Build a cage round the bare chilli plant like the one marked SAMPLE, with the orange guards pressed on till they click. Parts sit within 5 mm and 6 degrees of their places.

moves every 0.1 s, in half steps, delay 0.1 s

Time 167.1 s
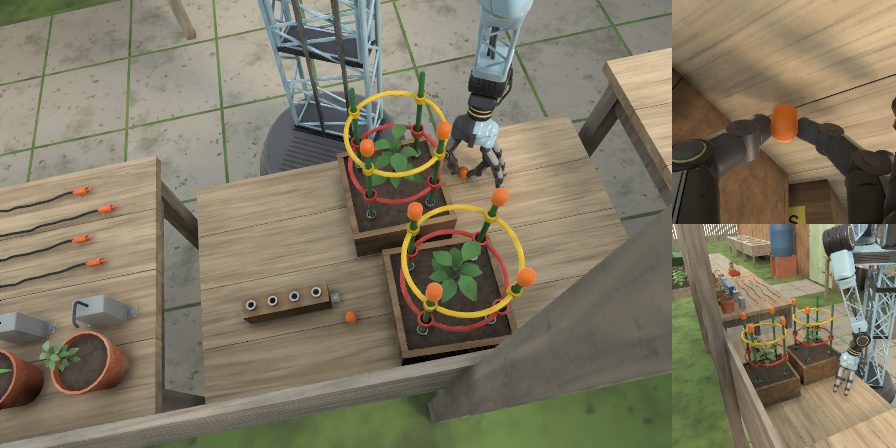C564 R557777416489594468594500467018t500478675i530603673m500519677r470601672e541602412

R521400504500510500500i500497501r500496503
R525392506501514501500
R525390506501516501500i500497501r500497501e483410497
R525388503500516503500i500497501
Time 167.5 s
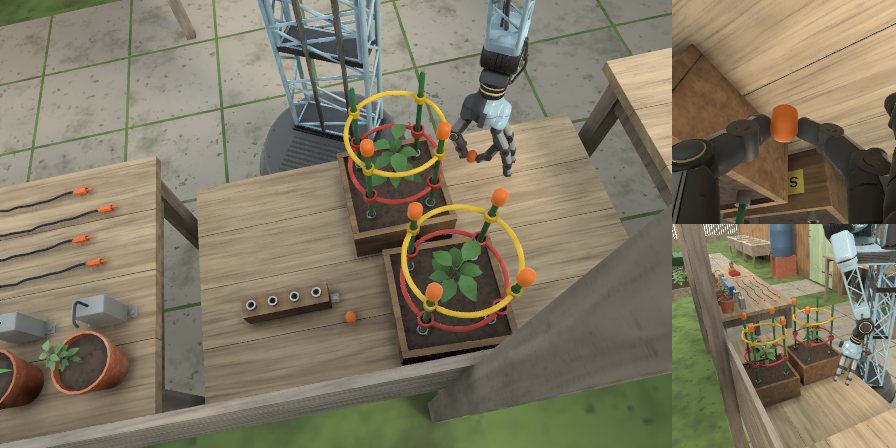C564 R561757417487594469592499461018t500478675i530598675m500519677r470596676e539583412

R521386504499514501500
R514386506500512500500
R504386504501512501500e462406501
R490386501501512501500e453408498
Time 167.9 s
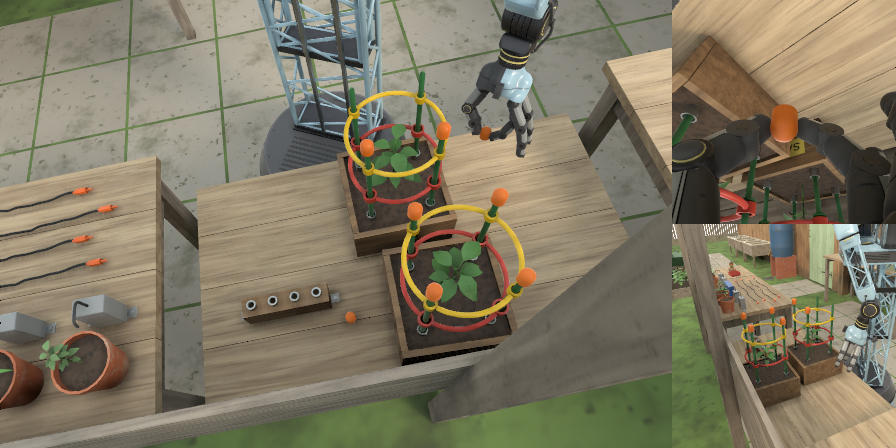C564 R565733418484594470588499452018t500478675i530595676m500519677r470594676e535563413

R479388498500510503500e450406501
R469390500500506503500e446404505
R460392500501504501500e439406506
R449398497500504500500e432404511
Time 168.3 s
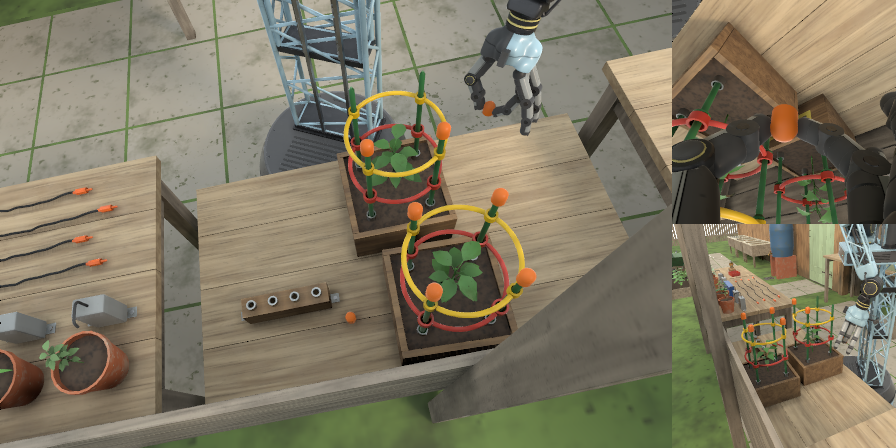C564 R561710418482594471584500446018t500478675i530595676m500519677r470594676e525543413

R439400495e428406515
R434404495
R432406496
R431410495
